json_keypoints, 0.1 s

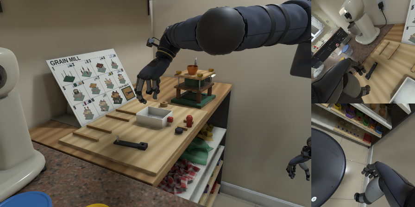R 96 -290 488, -37 0 -93, 93 0 -37, 60, tips 15 9 125, 21 84 126, 4 85 125, -12 85 122, -28 87 109. L 402 510 1062, 1 -1 -100, 3 -100 1, 37, tips 15 -20 124, 23 -73 125, 6 -73 125, -10 -40 66, -21 -39 60. Camera -155 956 1308, 71 -61 -35, -65 -76 -1
{"right": {"points": [140.4, -290.5, 599.1, 58.5, -290.2, 502.6, 133.0, -290.3, 472.7], "thumb": [15.0, 9.2, 124.5], "index": [21.0, 84.4, 125.7], "middle": [4.1, 84.7, 125.4], "ring": [-12.4, 84.9, 121.7], "little": [-27.5, 86.7, 109.4]}, "left": {"points": [401.2, 510.1, 1182.1, 403.2, 480.8, 1062.2, 401.3, 538.2, 1061.9], "thumb": [15.1, -20.4, 123.9], "index": [23.4, -73.2, 125.3], "middle": [6.5, -72.7, 124.9], "ring": [-9.9, -40.2, 66.3], "little": [-20.9, -39.2, 59.5]}}

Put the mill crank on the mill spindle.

{"right": {"points": [140.5, -290.6, 599.0, 58.7, -290.3, 502.5, 133.1, -290.4, 472.7], "thumb": [15.2, 9.0, 124.5], "index": [21.0, 83.7, 125.6], "middle": [4.0, 84.2, 125.4], "ring": [-12.5, 85.4, 121.7], "little": [-27.5, 86.5, 109.4]}, "left": {"points": [382.5, 540.8, 1156.9, 388.4, 512.5, 1036.9, 377.4, 569.4, 1036.9], "thumb": [15.2, -20.1, 124.0], "index": [23.4, -73.4, 125.4], "middle": [6.5, -72.8, 124.8], "ring": [-9.9, -40.2, 66.7], "little": [-20.7, -39.3, 59.5]}}
